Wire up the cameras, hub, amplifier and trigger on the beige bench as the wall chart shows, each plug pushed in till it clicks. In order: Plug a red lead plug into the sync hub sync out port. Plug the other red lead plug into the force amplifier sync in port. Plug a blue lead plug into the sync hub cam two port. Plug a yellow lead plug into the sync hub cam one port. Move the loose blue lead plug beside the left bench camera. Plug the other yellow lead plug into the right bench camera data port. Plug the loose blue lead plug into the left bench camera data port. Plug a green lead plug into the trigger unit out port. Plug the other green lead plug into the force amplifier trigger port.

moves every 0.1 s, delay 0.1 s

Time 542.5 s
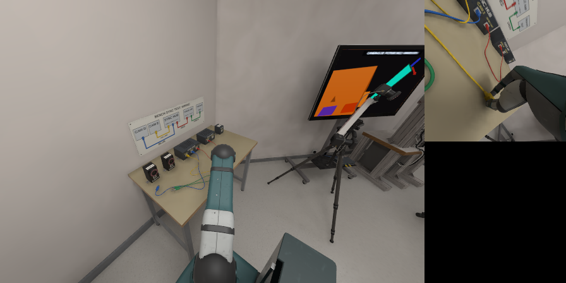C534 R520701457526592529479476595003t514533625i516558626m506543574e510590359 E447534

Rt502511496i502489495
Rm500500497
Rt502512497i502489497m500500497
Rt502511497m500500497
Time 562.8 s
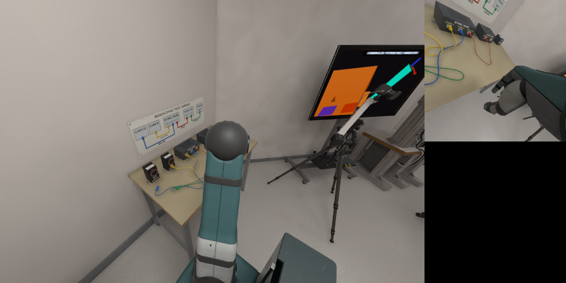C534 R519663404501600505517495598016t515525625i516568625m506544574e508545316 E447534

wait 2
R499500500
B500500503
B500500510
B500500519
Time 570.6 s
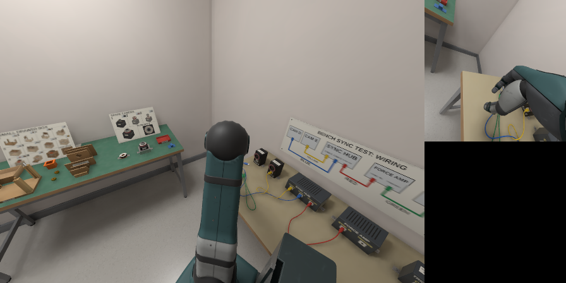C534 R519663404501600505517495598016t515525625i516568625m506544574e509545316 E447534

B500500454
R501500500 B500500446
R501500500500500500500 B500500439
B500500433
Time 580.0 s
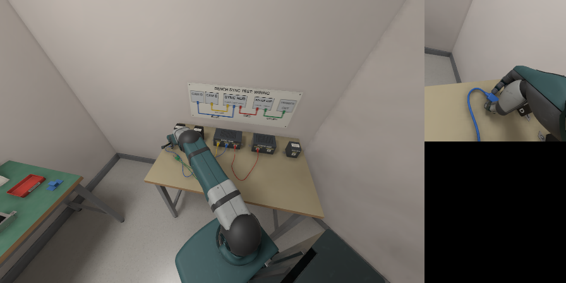C545 R418697439485598512457483589011t515528624i515564626m506544574e478598349 E468544

Rt500505500i501494500
Rt500503499i500496499
Rt501507498i501493498m500500498
Rt501510497i502489496m500500497
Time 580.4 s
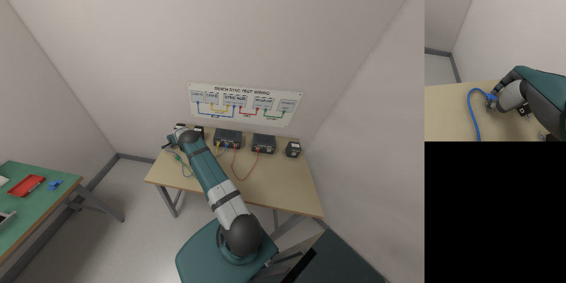C545 R418697439485598512457483589006t515531625i516561626m506544574e478598349 E468544

Rt501511497i502489496
Rt501512497i502488496m500500497
Rm500500497
Rm500500497
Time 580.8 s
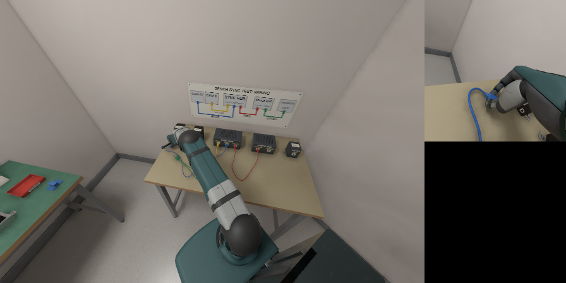C545 R418697439485598512457483589004t515532624i516559626m506544571e478598349 E468544

Rm500500497
hold
R499500500502496497500m500500497
R498500500504492493500
R497501500506486488500
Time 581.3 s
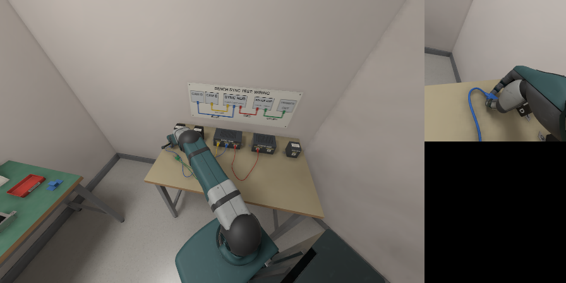C545 R418697439486598513455482588004t515533625i516559626m506544567e478598349 E468544

R497501500509482484500m500500497
R496502501511478481500
R495502501512477480500
R495503501513476481500
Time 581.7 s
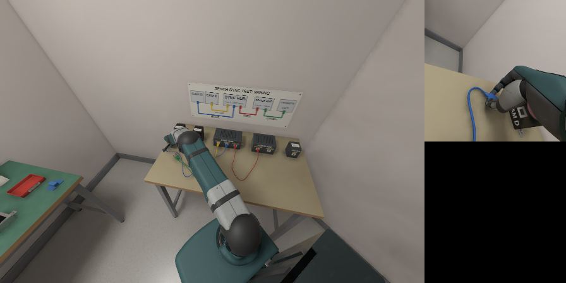C545 R417697440503597523432485572004t516533624i516559626m506544564e476599348 E468544

R495503500515476481500
R496503500517477482500
R496503500518478483500
R497504500519479484500
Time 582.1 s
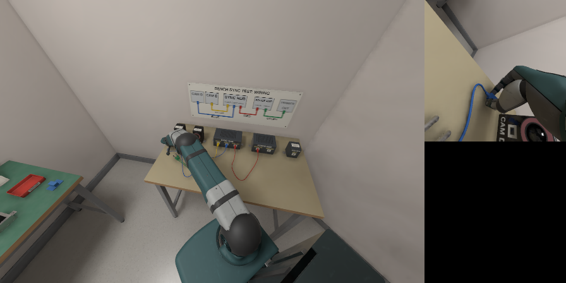C545 R415698441516587547409494542003t515533624i516559626m506544563e474600347 E468544

R496503501519479483500
R496503503516481483500
R495503504511484483500
R496502504507488486500
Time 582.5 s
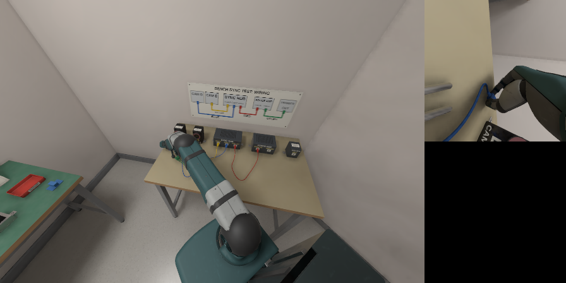C545 R414698442517569570402507517003t515533624i516559626m506544563e473602347 E468544

R498502503504491490500t501509497i501491497m500501499
R499502502502495495500t500503499i500497499m500501500
Rt500499500i500501500m500500501
R500501500500500500500t500498500i500504500m500499501
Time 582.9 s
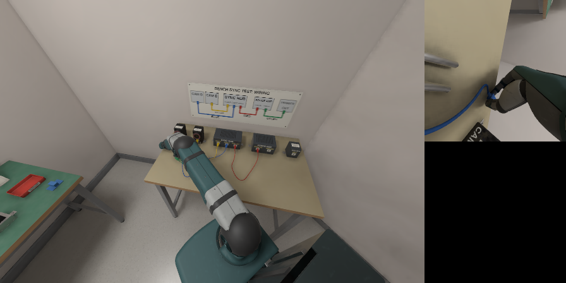C545 R413698444516558580403524502004t515532625i516558625m506545563e472604347 E468544

Rt500496500i499506500m500499500
Rt500493499i499511500m500498503
Ri499511500m500498504
Rt500498500i499511501m500500507
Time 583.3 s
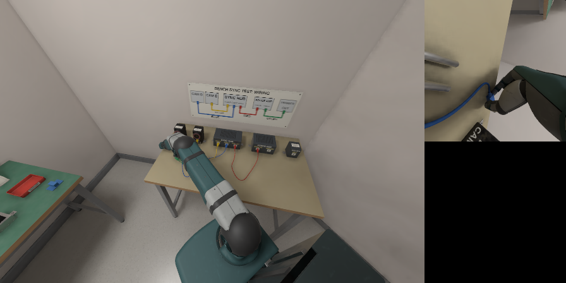C545 R412698444516558580403524502010t515528625i515562625m507544564e472604347 E468544

Ri500508501m500500506
hold
hold
Rm500500502
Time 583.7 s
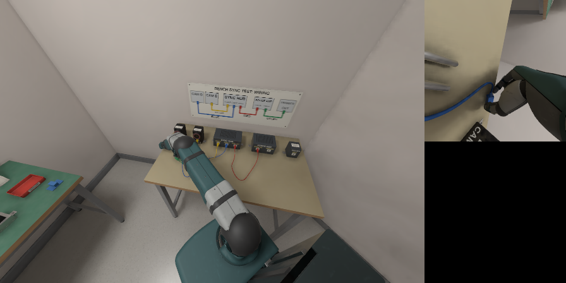C545 R412698444516558580403524502015t515525625i515569625m507543571e472604347 E468544

hold
hold
R500493500499501501500m500501501
R500484500497503502500i501504501
R500479502493509508500i500499501m500501501
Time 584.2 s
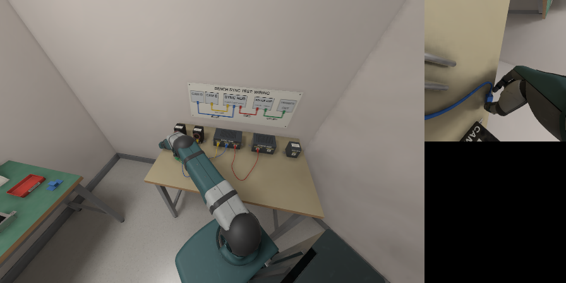C545 R413696443516559579403523502017t515526625i515572625m507543573e472603346 E468544

R501481502489514513500i500496500
R500484503487517515500i500495500
R500488503487517515500i500497499
R500492502490514512500
